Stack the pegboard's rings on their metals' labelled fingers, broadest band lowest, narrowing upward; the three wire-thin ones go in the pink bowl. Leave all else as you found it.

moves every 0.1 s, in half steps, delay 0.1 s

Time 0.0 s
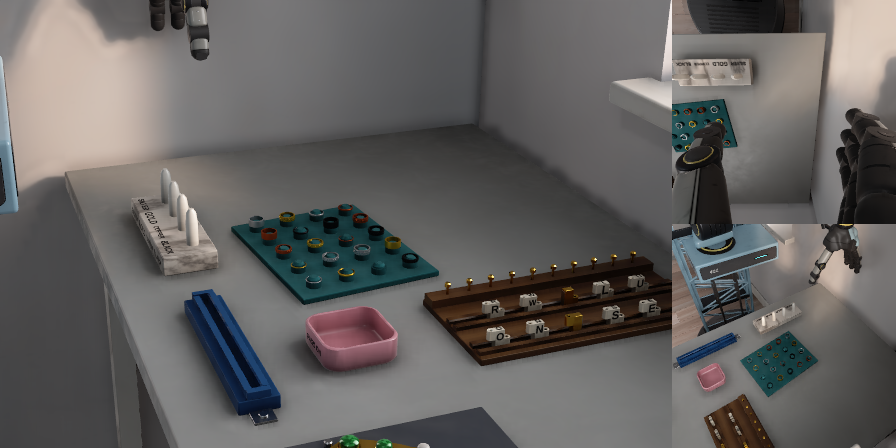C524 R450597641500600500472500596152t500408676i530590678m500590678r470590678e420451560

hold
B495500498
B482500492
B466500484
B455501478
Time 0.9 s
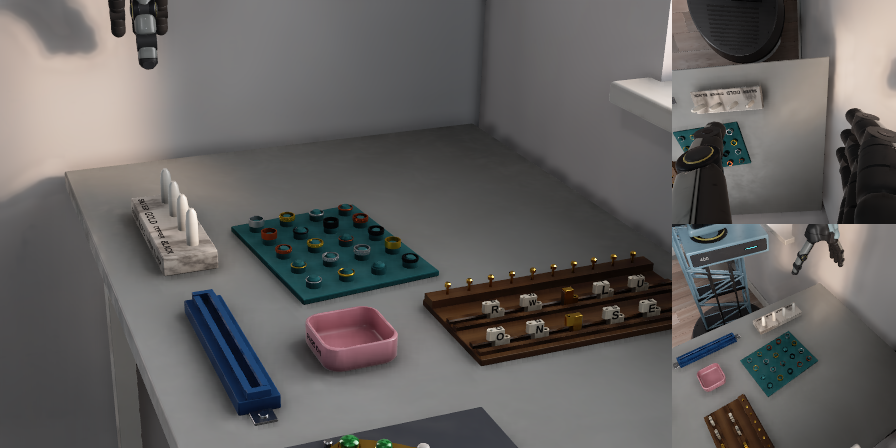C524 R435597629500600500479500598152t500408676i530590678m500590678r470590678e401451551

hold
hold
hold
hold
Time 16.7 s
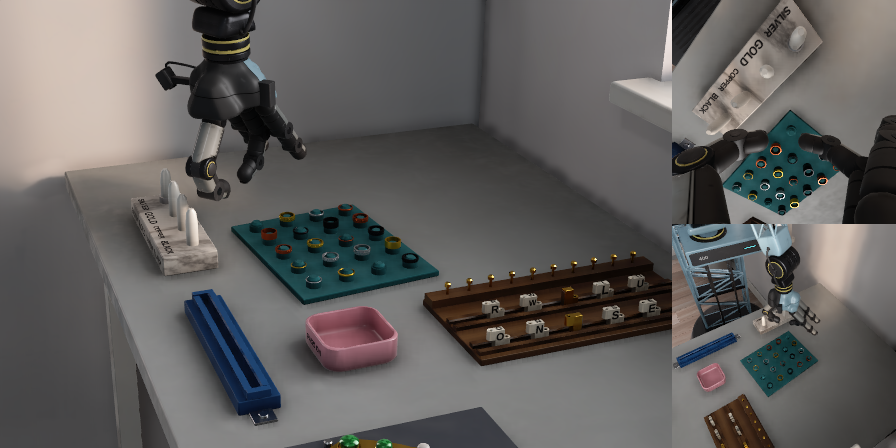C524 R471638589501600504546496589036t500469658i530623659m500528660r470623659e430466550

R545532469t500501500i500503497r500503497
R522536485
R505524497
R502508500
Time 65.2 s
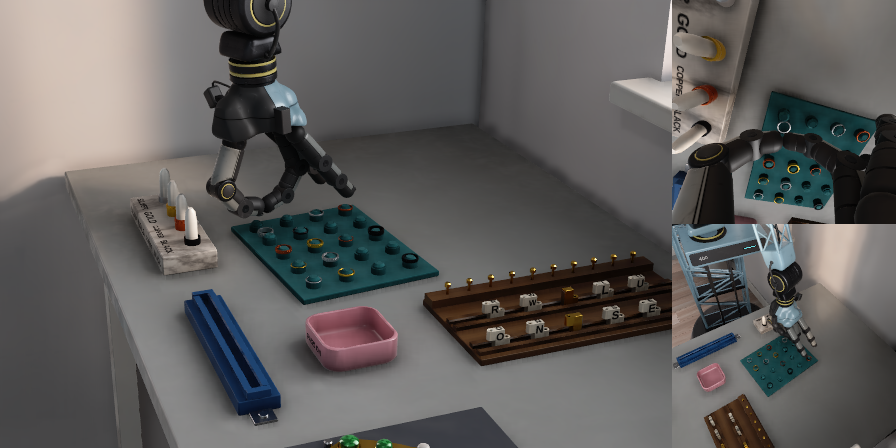C524 R479645589506600499579496561000t500486658i530619662m500509660r470617663e432471562

Rr500506494
R502500500497502496500
R502500498r500503497
Rt500499500r500505496
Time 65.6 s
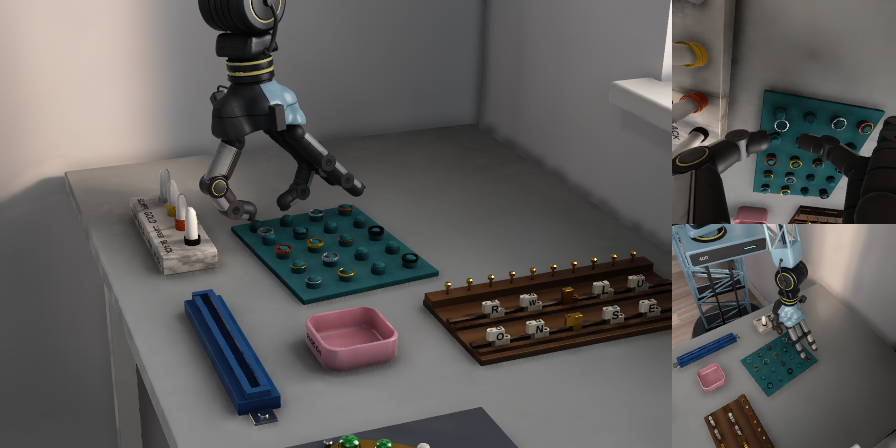C524 R480646588510599492584496555034t500470658i530625657m500528660r470621660e429472570

Rr500505496
Rr500504496
Rr500501499
Rr500501499
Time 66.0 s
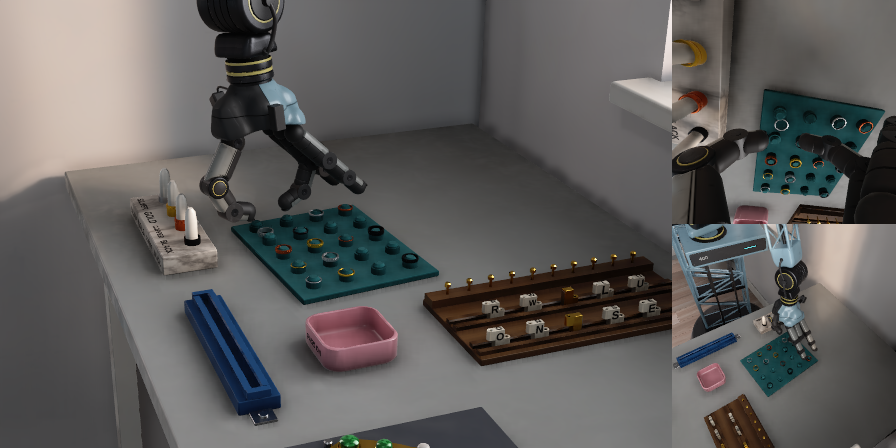C524 R480646588510599492584496555036t500469658i530625657m500528660r470624658e429472571

Rr500503497
R500500500r500503497
R500506500t500504500m500497500r500502498
R502520498t500505500m500495500
R502526498
R500524498t500504500m500495500
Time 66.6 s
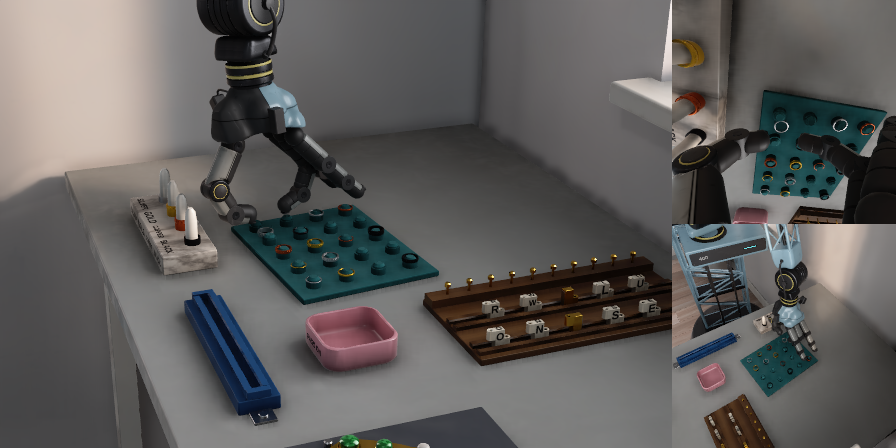C524 R480647588510599492584496555032t500471658i530625657m500526660r470622659e430473572

R500518500m500495500
R500512500t500503499m500495500
R500506500t500503499m500495500
R500502498t500504499m500495500
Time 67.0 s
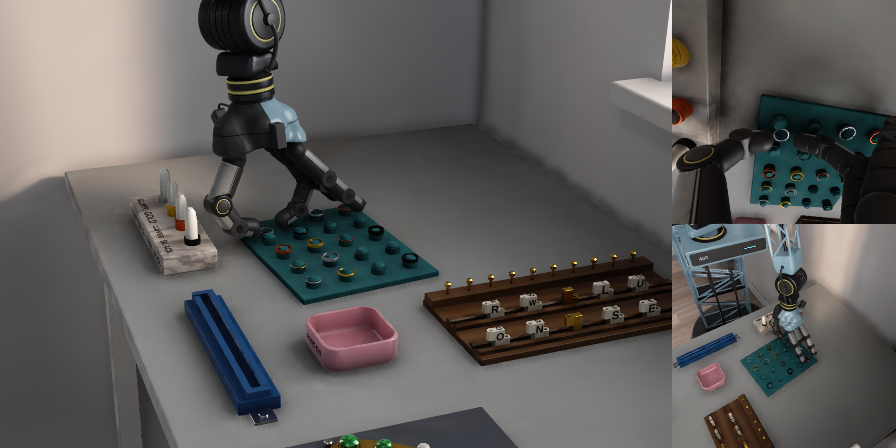C524 R480652588510599492584496555022t500475658i530625657m500521660r470622659e432476574

Rm500495500
Rt500504500m500495500
Rt500504500m500495500
Rt500499500m500499500
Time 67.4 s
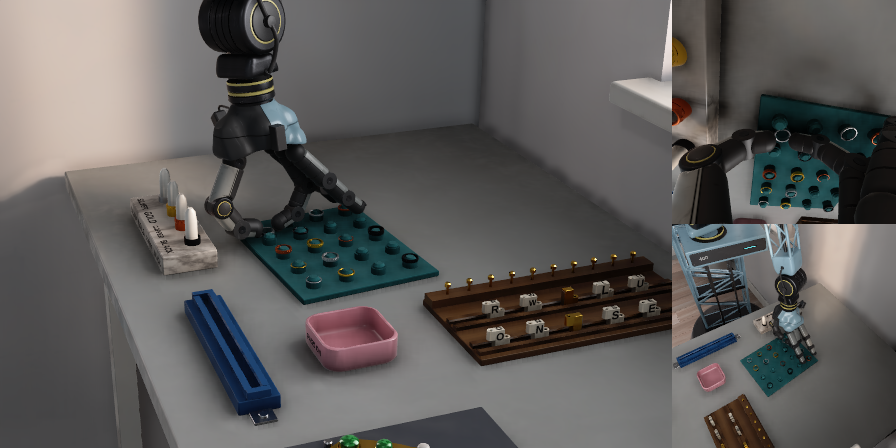C524 R480652588510599492584496555014t500478658i530625657m500515660r470622659e432477574

Rt500500499i500498502m500499499r500501499
Ri500497502r500500499
Rt500502499i500497503m500497499r500499500
R500498500
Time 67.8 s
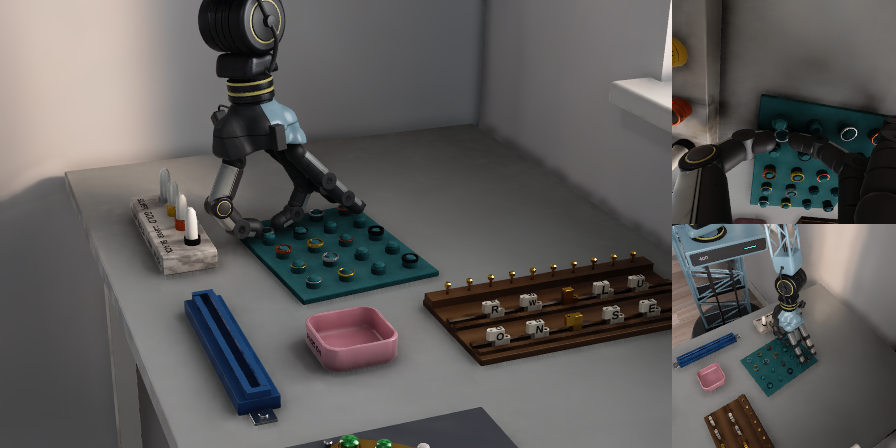C524 R480652588510599492584496555014t500478658i530623658m500515660r470621661e432476574

Ri500497503
R502496498i500498502
R502486498i500499500
R500464498r500504496
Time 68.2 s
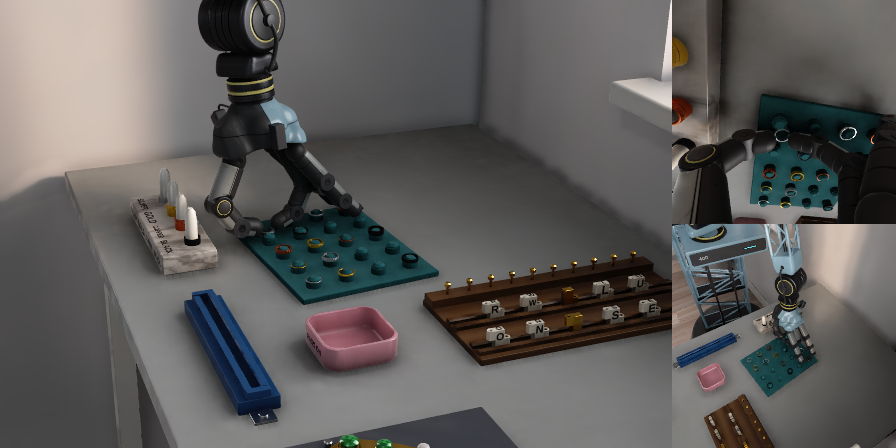C524 R480652588510599492584496555013t500478658i530620661m500515661r470616664e432476574

R485450507
R461452520500498500500e458464484
R439460533500494500500e451466498
R425464542498490500500e440466508
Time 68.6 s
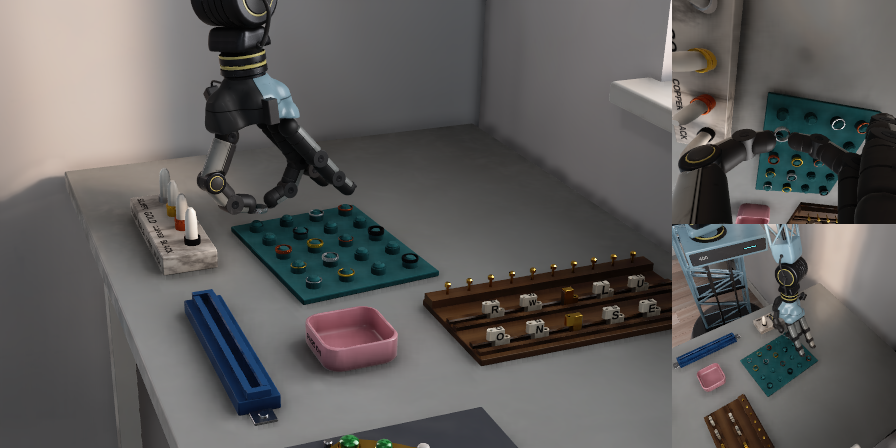C524 R477643590510599492583496555013t500478658i530616665m500515661r470615665e425470570

R415464546498490502500e435468509
R411464546500490502500e434470505
R415466544500490500500e437470500
R420470541500492500500e445476499
